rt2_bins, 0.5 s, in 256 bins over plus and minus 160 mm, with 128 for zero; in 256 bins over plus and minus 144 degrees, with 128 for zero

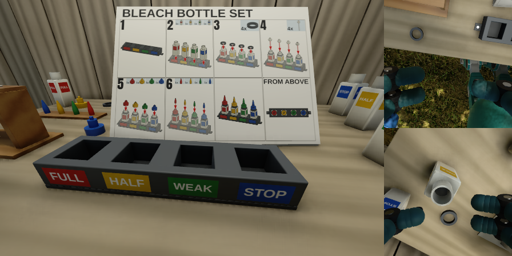R 515 -437 161, -2 4 -100, -60 80 5, 44, tips 0 -31 130, 12 30 130, -12 30 130. L 322 299 306, 0 0 -100, 0 -100 0, 44, tips 0 31 129, 12 -30 130, -12 -30 130. Base. Head 0 25. Camera 189 0 148, 91 0 -42, 0 -100 0

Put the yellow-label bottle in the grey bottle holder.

0 130 124 106 128 128 128 182 128 131 128 128 126 128 128 126 128 128 128 128 128 128 128 165 128 128 128 128 128 128 128 128 128 128 128 128 128 128
